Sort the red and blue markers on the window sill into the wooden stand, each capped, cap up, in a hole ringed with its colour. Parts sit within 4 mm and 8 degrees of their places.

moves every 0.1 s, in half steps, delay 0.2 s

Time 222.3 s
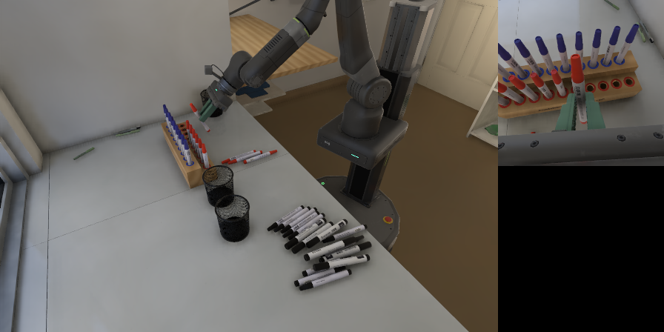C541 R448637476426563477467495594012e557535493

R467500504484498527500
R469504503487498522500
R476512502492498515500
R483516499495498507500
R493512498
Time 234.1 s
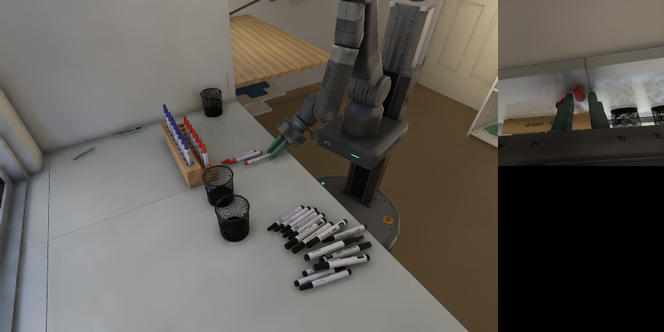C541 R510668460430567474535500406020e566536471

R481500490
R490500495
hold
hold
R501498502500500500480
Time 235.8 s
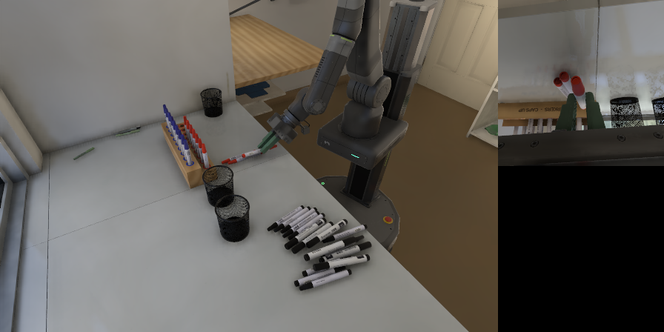C541 R501658460429565473544511411012e572531483

R459474529536470514500
R459476529536470514500
R459478529539470515500
R459478526539470515500
R460478524537470513500
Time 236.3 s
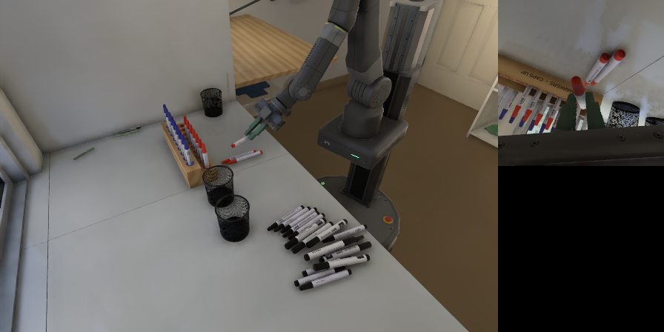C541 R489651468427564474563546437012e572529490

R460480524539468512500
R460482524539468512500
R461482522537470510500
R461482520537470510500
R461482520539468512500
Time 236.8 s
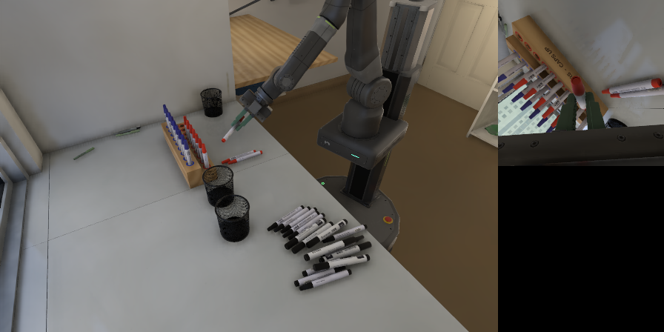C541 R478645475428565476569570479012e571529494

R460482518539468512500
R462482517537468510500
R463484515537468510500
R463486515537470510500
R463486513537468510500
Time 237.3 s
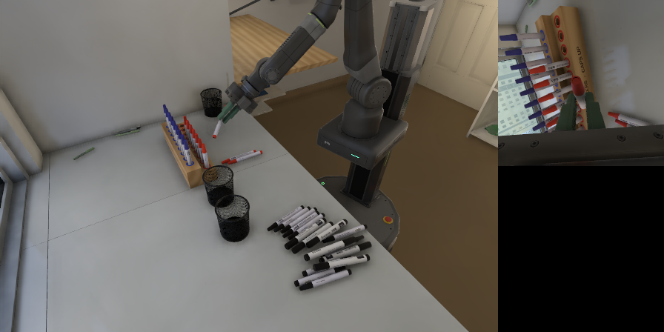C541 R466640479428566477560575527012e567530495

R463484513536468509500
R463486513536468509500
R465488511536466509500
R465490508538466507500
R465490508538466507500
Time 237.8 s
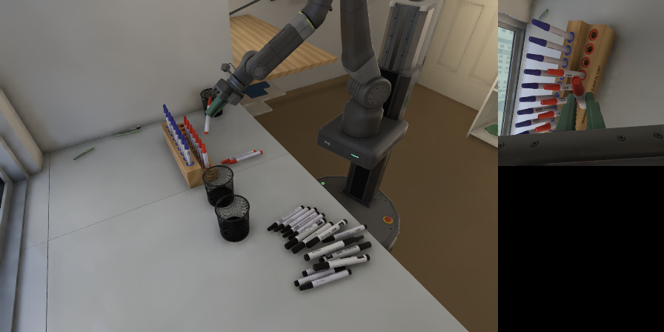C541 R455637483430568479536560571012e562532496

R465492506538466507500
R467492504536466506500
R467494504536466506500
R466498503536466506500
R464500501535468504500
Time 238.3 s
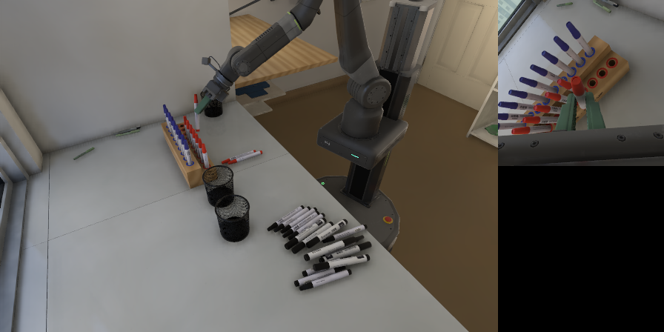C541 R444635485432571481505530595012e556535496

R469502500532470504500
R472504498525474505500
R479508494517482501500
R485512492510490499500
R493512495504496502500
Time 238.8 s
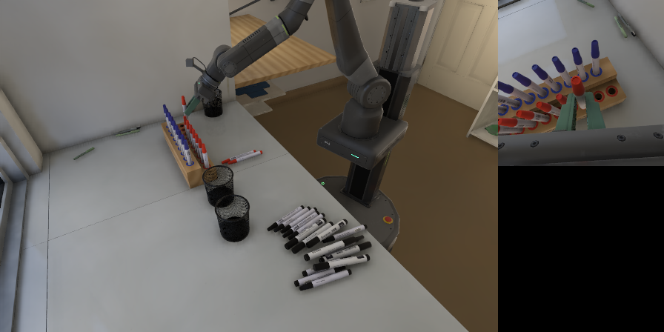C541 R436636485435574483480505598012e549539495

R499506498501498502500
R503500500
hold
hold
hold
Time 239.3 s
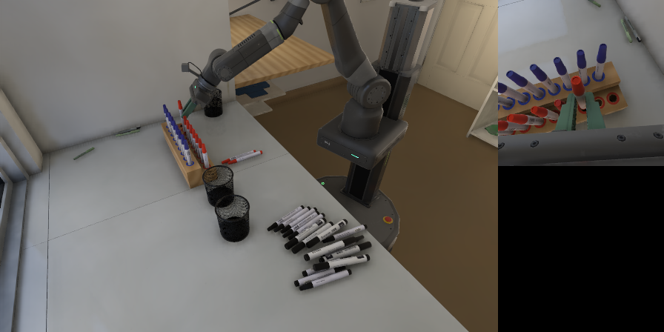C541 R434639484435574483477502597012e547540494

hold
R506496500
hold
R504496499
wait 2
R503498500
R503500500
R503504503
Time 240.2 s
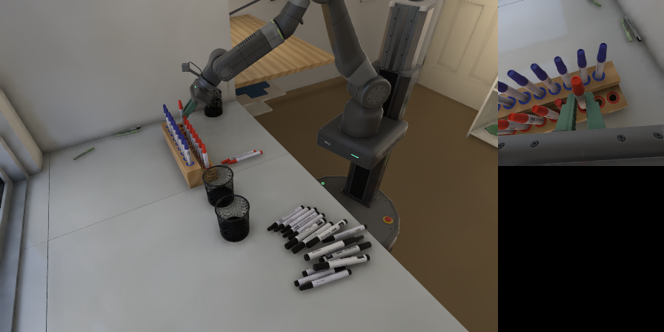C541 R434639484435574483477502597012e547540494

R503506503
R503508500
R504508499
R503510500
R503510500
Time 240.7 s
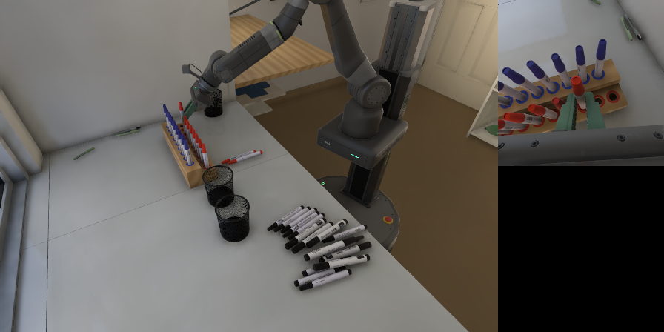C541 R434641484435574483477502597012e546541494

R503510500
R503508500
R503508500
R503508500
R503508500
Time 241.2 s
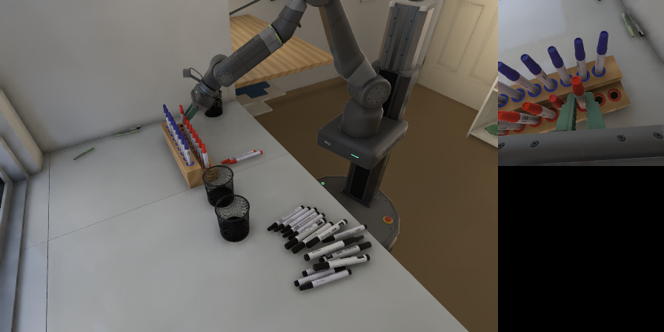C541 R434644484435574483477502597012e545542493

R503508500
R503508500
R503510500
R503510500
R503508500
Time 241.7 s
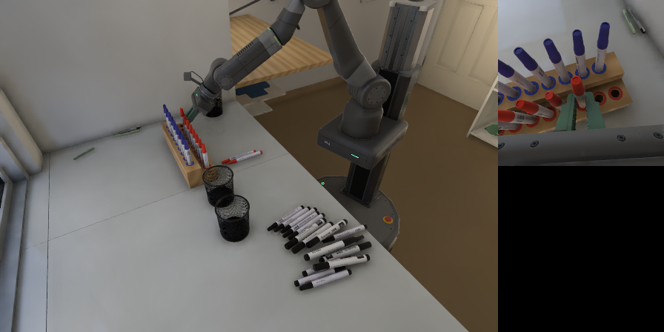C541 R434647484435574483477502597012e543543493

R503508500
R504508499
R504506499
R503502500
hold
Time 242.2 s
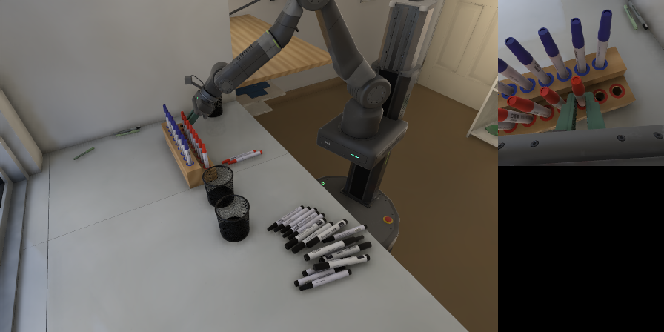C541 R435650484435574483477502597012e542544493

hold
R503498500500500500510
R503498500500500500508
hold
hold
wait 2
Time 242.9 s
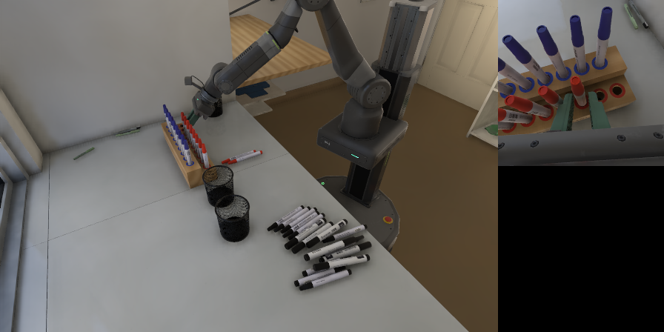C541 R434650484435574483477502597020e541544493

hold
hold
hold
R511482501
R523468502
R539464496501498492500
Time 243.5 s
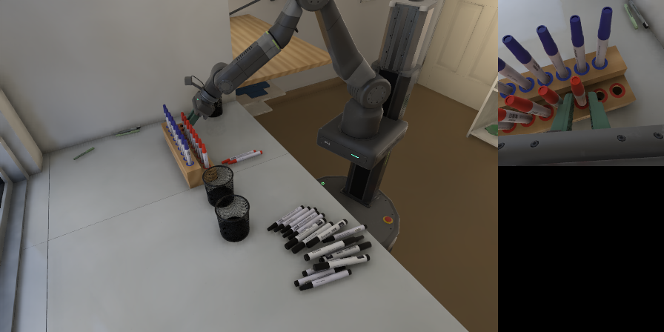C541 R435650484435574483477502597020e542543493

R548470486503496482500
R552478474505494475500
R552488469505492469500
R551496467506492466500
R549500469507494468500
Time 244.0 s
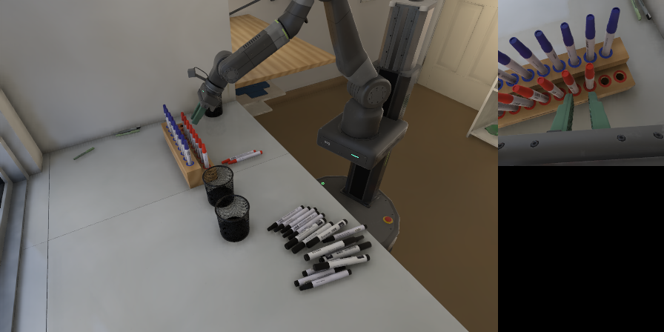C541 R446643480448584483474503596020e551538493

R547502468508494467500
R544504468508492467500
R544506468510492468500
R544508471510494468500
R542508472511494467500
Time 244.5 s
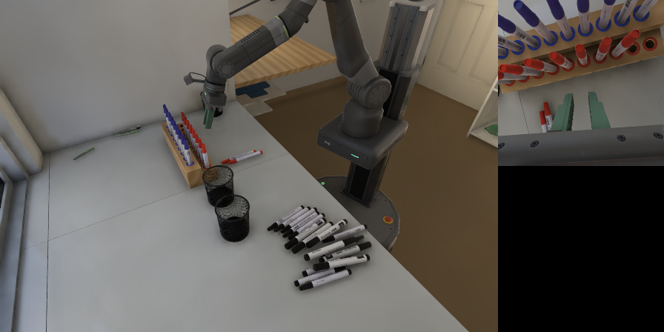C541 R458644471478597487468505595020e550539488

R541508474513492468500
R539510472514492470500
R538510473514494470500
R538512473514494470500
R537516476515494469500
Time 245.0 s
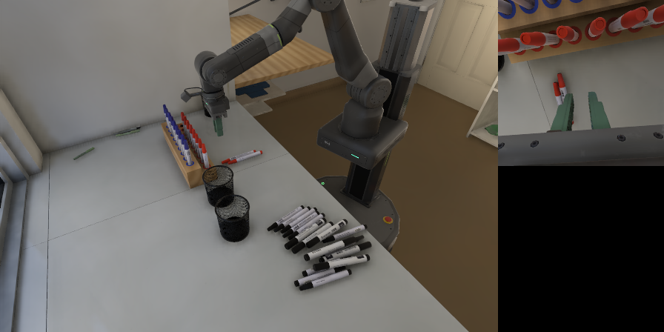C541 R469646463508600499464504593020e544545480

R537516476515494469500
R534518479515494471500
R531520481513494476500
R527520485513494478500
R519518492510496484500
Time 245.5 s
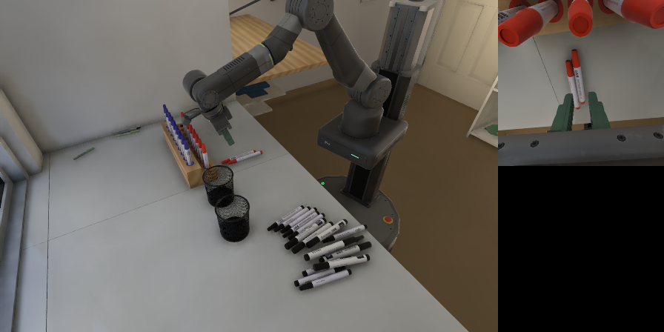C541 R479651457535592515459501591020e537555471

R513518497507498489500
R510512499
R506508500
R503502500
hold
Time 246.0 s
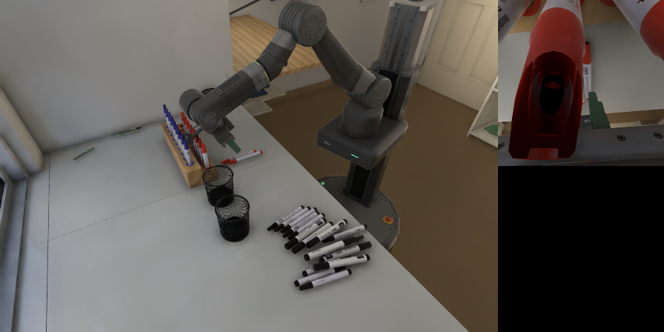C541 R482656455545587522457500590020e534560467

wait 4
R501500502
hold
hold
hold
R523500509
R547504521500502500500
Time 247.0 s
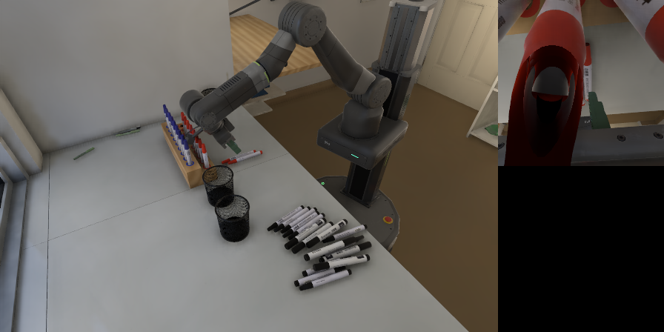C541 R482657455545587522457500590020e533560467

R567510530
R577518535
R575526533
R563532528
R542532519
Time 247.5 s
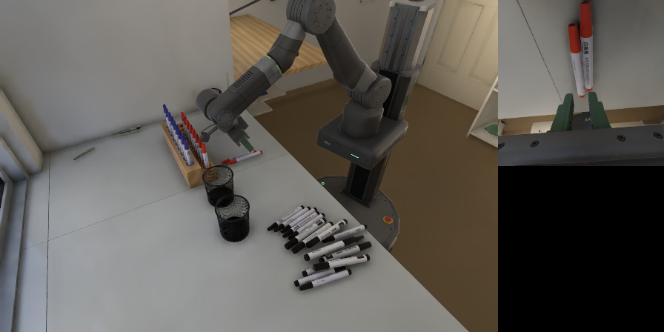C541 R499661463545587521457500590020e542551471

R522526510
R510520505
R503512500
R499504498
R495500497
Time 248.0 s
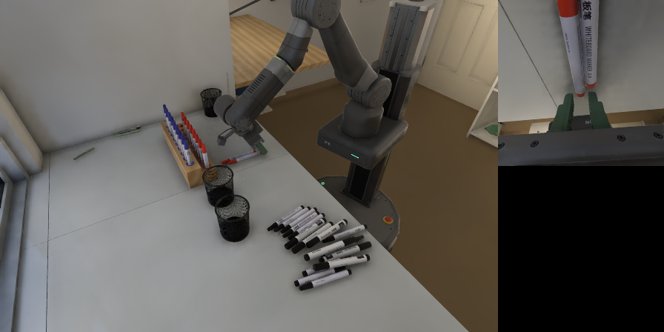C541 R505668466545587521457500590020e542551471

hold
hold
R501498502500500500490
hold
hold
hold
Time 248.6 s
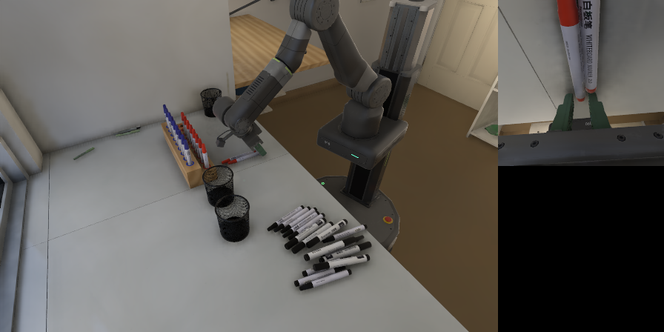C541 R504668465545587521457500590020e541551470

hold
hold
R503500497
R506500492
R510498484
R510498484
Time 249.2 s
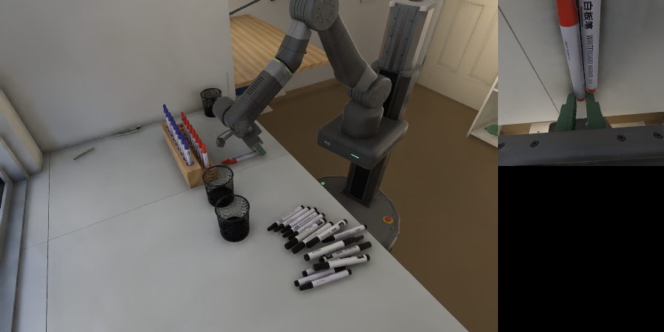C541 R505668465545587521457500590013e541551470

R508498488500500500507
R505500493
hold
hold
hold
